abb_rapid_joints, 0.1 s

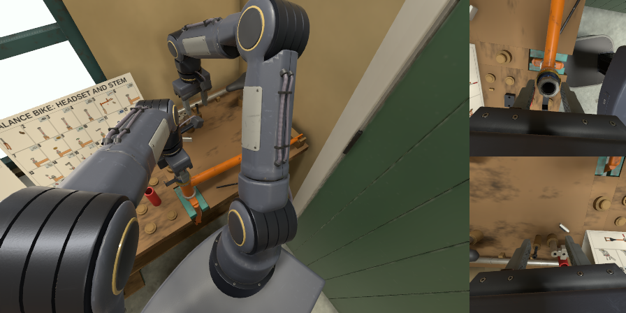R joints 29 26 11 85 -26 64 0, 471 -422 961, 0 0 -100, 16 99 0, 58. L joints -74 59 -27 79 14 63 123, 332 -208 957, -1 0 -100, -97 24 0, 44. Torso joints 512. Base. Camera 16 -58 1513, 34 -43 -84, -78 -62 0
T_ROB_R: MoveAbsJ [29.1,26.5,10.5,85.0,-26.4,63.9,-0.2], vmax, fine, tool0;
T_ROB_R: g_MoveTo 58.5;
T_ROB_L: MoveAbsJ [-73.6,59.2,-27.5,78.6,13.8,63.4,123.0], vmax, fine, tool0;
T_ROB_L: g_MoveTo 44.3;
Set_torso [511.7];
Set_base [0.0,0.0,0.0];

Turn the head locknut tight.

T_ROB_L: MoveAbsJ [-75.7,60.3,-31.1,78.4,16.9,64.1,136.1], vmax, fine, tool0;
Set_base [-0.1,0.1,0.0];
